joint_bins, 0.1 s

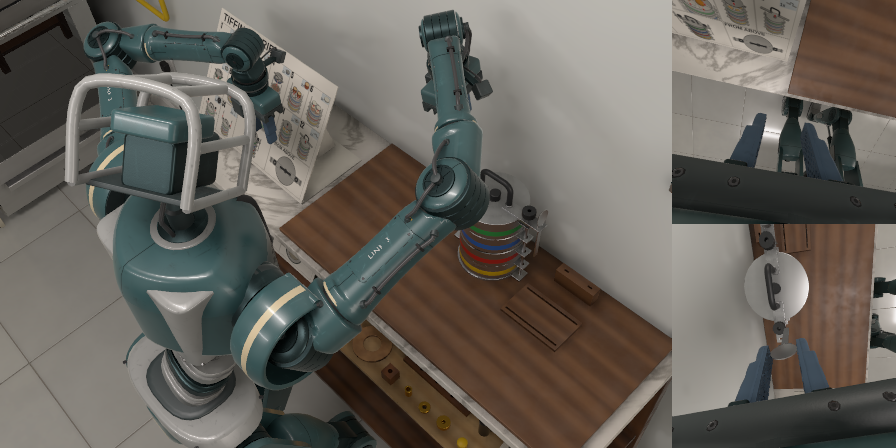R joints 120 14 -103 65 109 -99 132, 543 -100 373, 10 -12 -99, -99 -12 -8, 28. L joints 113 64 -92 127 109 -98 65, 336 236 284, 0 0 -100, 0 -100 0, 40. Torso joints 385. Base. Camera -218 -760 1378, 35 51 -78, 74 -67 -10

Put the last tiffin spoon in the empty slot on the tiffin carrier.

126 126 127 127 126 131 135 0 128 128 128 128 128 128 128 92 128 128 128 128
